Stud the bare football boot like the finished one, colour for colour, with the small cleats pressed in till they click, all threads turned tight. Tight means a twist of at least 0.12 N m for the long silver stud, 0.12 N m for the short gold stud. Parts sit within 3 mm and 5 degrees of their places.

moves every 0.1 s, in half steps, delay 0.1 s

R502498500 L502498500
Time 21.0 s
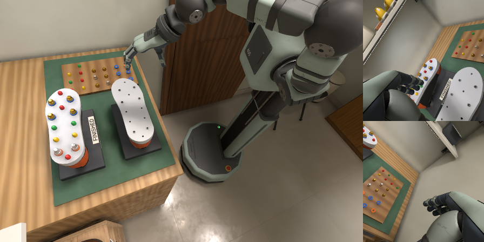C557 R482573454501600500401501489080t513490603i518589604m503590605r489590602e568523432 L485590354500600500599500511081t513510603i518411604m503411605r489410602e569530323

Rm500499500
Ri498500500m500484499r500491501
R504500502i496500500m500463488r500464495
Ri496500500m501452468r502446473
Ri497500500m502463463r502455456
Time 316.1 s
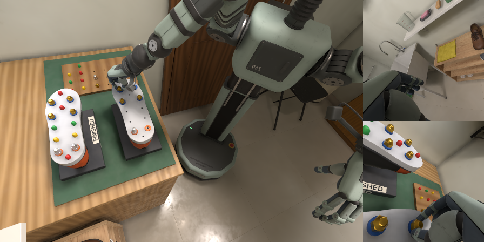C557 R459633365499600501406499535002t509529603i514551605m505537554r492534549e530532363 L586585269501600500537500593081t513510603i518411604m503411605r489410602e653525328

R504498504500512500500
R504498504500512498500
R504498504500512498500t511529486r500501499
R504498504500512500500
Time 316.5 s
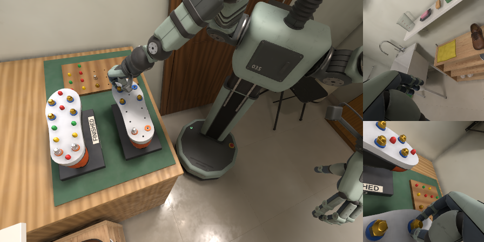C557 R459633365499600501410499543003t510529603i514550605m505538553r492535548e530532363 L586585269501600500537500593081t513510603i518411604m503411605r489410602e653525328

R504498502500512500500
R504498502500512500500
R504498502500512500500
R504498502500512500500
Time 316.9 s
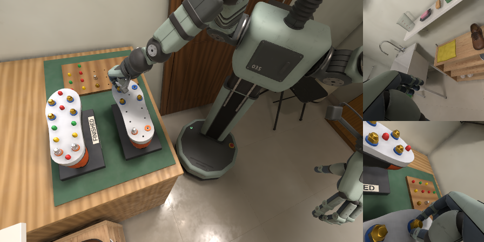C557 R459633365499600501414499551003t511529604i514551605m505538553r492536547e530533362 L586585269501600500537500593081t513510603i518411604m503411605r489410602e653525328

R504498502500512498500
R504498502500512498500
R504498502500512500500
R504498502500512500500t511529485i505473486
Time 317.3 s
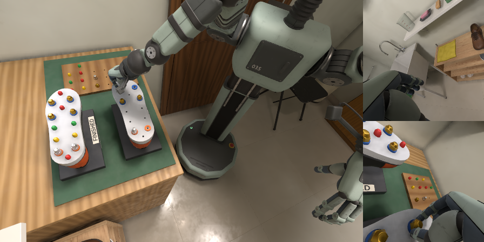C557 R459633365499600501419499559003t510529604i514551605m505538553r492536547e530534361 L586585269501600500537500593081t513510603i518411604m503411605r489410602e653525328

R504496502498512500500
R504498502498512500500
R504498502500512500500
R504496502500512498500
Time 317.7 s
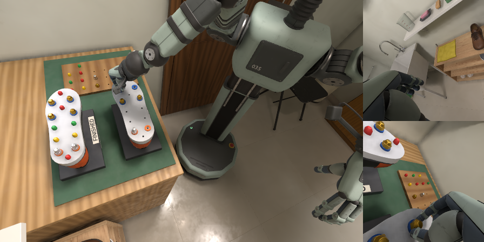C557 R459633365499600501426499567003t511529604i514551605m505538553r492536547e529535361 L586585269501600500537500593081t513510603i518411604m503411605r489410602e653525328

R504498502500510498500t512529485
hold
hold
R502498502500504500500
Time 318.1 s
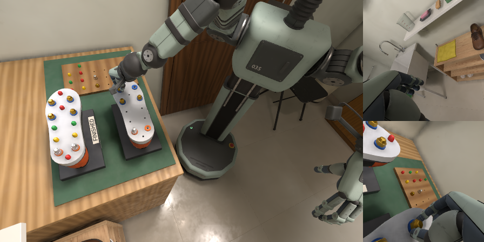C557 R459633365499600501428499570003t511529604i514551605m505538553r492536547e528535361 L586585269501600500537500593081t513510603i518411604m503411605r489410602e653525328

R502498502500508500500
R502496502500510500500
R502498502500512500500
R502498502500512500500t513529485
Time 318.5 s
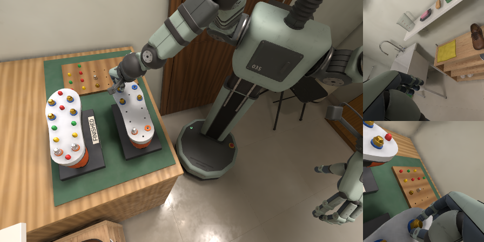C557 R459633365499600501432499574003t511528604i514551605m505538553r492536547e527536361 L586585269501600500537500593081t513510603i518411604m503411605r489410602e653525328

R502496502498510500500
R502498502498510500500
R502498502500510500500
R502496502500512500500
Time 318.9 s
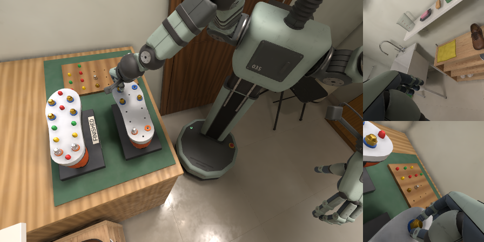C557 R459633365499600500438499578003t511528604i514551605m505538553r492536547e526536361 L586585269501600500537500593081t513510603i518411604m503411605r489410602e653525328

R502498502500512500500
R502498502500510500500t514530484
R504496502500510500500
R502498502500512500500
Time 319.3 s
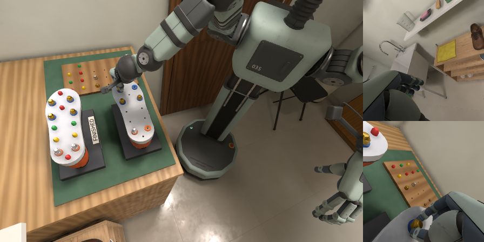C557 R459633365499600500444499583003t511528604i514551605m505538553r492536547e525536361 L586585269501600500537500593081t513510603i518411604m503411605r489410602e653525328

R502498502500510500500
R504496502500506500500
R502498502500504500500
hold
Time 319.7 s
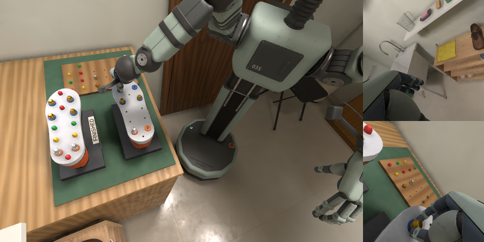C557 R459633365500600501448499586003t511528604i514551605m505538553r492536547e525537361 L586585269501600500537500593081t513510603i518411604m503411605r489410602e653525328

hold
R502498500500506500500
R502498500500510500500
R502498502500512500500t515530484
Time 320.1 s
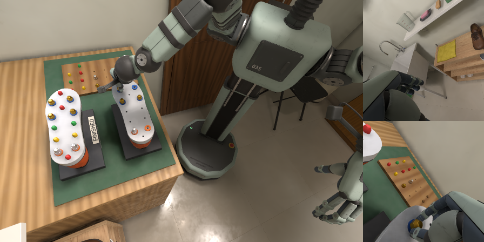C557 R458633365499600501450499587003t511528604i514551605m505538553r492536547e524537360 L586585269501600500537500593081t513510603i518411604m503411605r489410602e653525328

R502498502500512500500
R502498502500512500500
R502498502500512500500
R502498502500512500500
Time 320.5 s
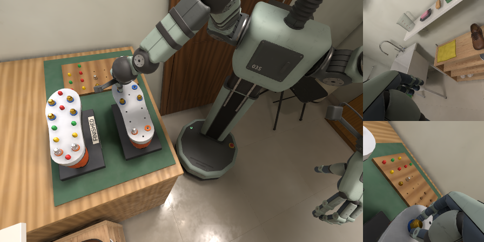C557 R459633365500600501458499591003t511528604i514551605m505538553r492536547e523538361 L586585269501600500537500593081t513510603i518411604m503411605r489410602e653525328

R502498502498510500500
R502498502498508500500
R502498502500504500500
hold
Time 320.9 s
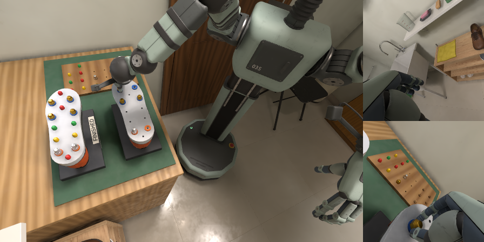C557 R458633365499600500463500593003t511528604i514551605m505538553r492536547e522538361 L586585269501600500537500593081t513510603i518411604m503411605r489410602e653525328

hold
R502498502500480500500t510516494i502486495
R504498502500460500500t500499500i500499500
R504498502500452500500i500501500
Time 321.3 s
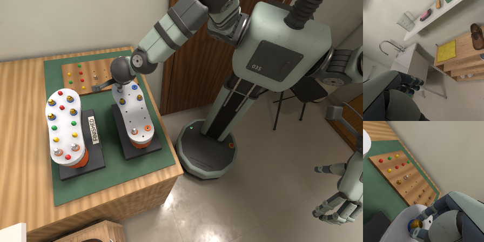C557 R459633365499600501448499586004t512528604i514551605m505538553r492536547e525537361 L586585269501600500537500593081t513510603i518411604m503411605r489410602e653525328

R502498502500454500500t499499500
R502498502500472500500i500500499
Rt500499500
R502498502t500495500i500504500
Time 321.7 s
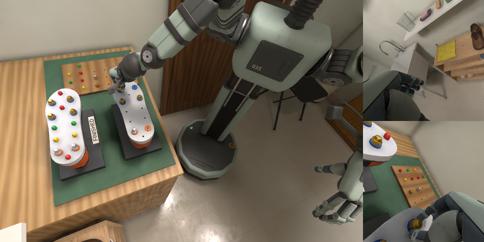C557 R459633365500600501431499572007t511526604i514554605m505538553r492536547e528535361 L586585269501600500537500593081t513510603i518411604m503411605r489410602e653525328

R502498502500494500500t500494500i499507500m500499504r500499504
R502496502500462500500t501495500m500500505r500498505
R502494502500434500500i499503500m500500505r500498506e521484508
R502482504500452500500i499499500m500500505r500499505
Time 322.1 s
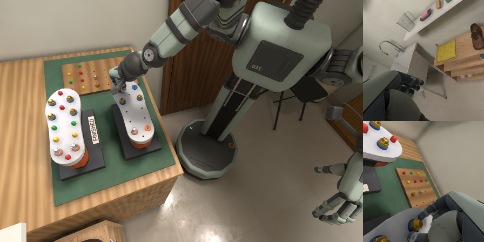C557 R459633365500600501414499551015t512521604i513560605m505537557r492534552e530533362 L586585269501600500537500593081t513510603i518411604m503411605r489410602e653525328

R500474502i500498500m500500504
R498482500498498500500m500499503
Rm500500502r500500501
R500498502500500500500
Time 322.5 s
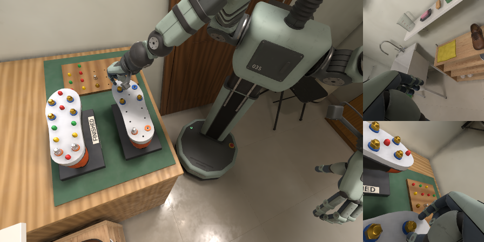C557 R459629365500600500411500545014t512520604i513559605m505536561r492534555e532530364 L586585269501600500537500593081t513510603i518411604m503411605r489410602e653525328

hold
R502496504
R502486504500496500500
R499474506500492500500
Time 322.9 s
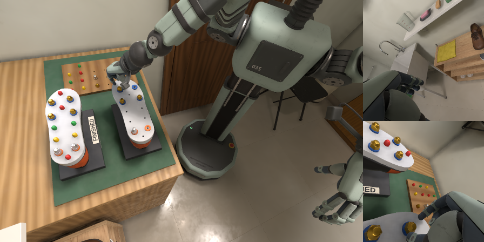C557 R459629365500600501410500544014t512520604i513558605m505537562r492534555e532530365 L586585269501600500537500593081t513510603i518411604m503411605r489410602e653525328

R487470517500484500500
R475476532500476500500
R462486547500470500500
R452492554500466500500
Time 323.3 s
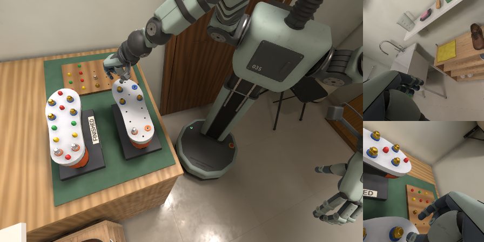C557 R453623372500600501404499528014t512520604i513558605m505537562r492534555e529525372 L586585269501600500537500593081t513510603i518411604m503411605r489410602e653525328

R451498556500464500500
R453502556498464500500
R454510554498464500500
R456520552500462502500
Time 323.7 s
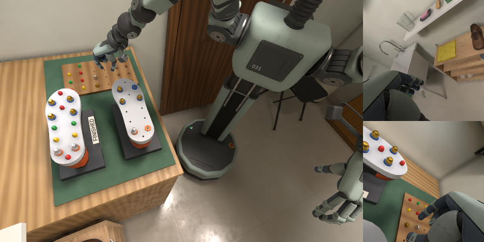C557 R443623382500600500400500505014t512520604i513558605m505537562r492534555e516524385 L586585269501600500537500593081t513510603i518411604m503411605r489410602e653525328

R460534548500462502500
R463544541500464500500
R467552539500464500500
R471554537500464500500
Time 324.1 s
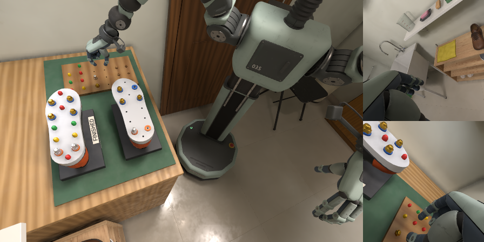C557 R434632392500600501403500477014t512520604i513558605m505537562r492534555e500530398 L586585269501600500537500593081t513510603i518411604m503411605r489410602e653525327

R473554536500464502500
R471552537500464502500
R469552537500464500500
R467550539500464500500
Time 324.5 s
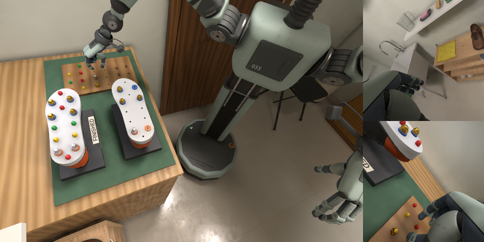C557 R427644400500600501413500451014t512520604i513558605m505537562r492534555e487543410 L586585269501600500537500593081t513510603i518411604m503411605r489410602e653525327

R467550541500464502500
R469548539500464502500
R474544530500468502500
R484540521500472500500
